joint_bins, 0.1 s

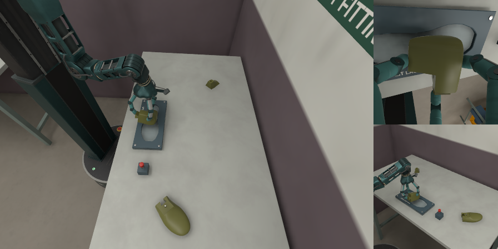R joints 1 0 114 19 -106 106, 379 -23 78, -1 -36 -93, -20 -91 36, 77, tips 0 -52 152, 41 24 152, -36 21 151. Torso joints 811. Base. Camera 692 -454 724, -14 55 -82, 95 31 4

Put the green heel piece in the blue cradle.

134 131 129 139 130 132 108 128 128 128 128 128 128 128 128 128 128 128 128 128
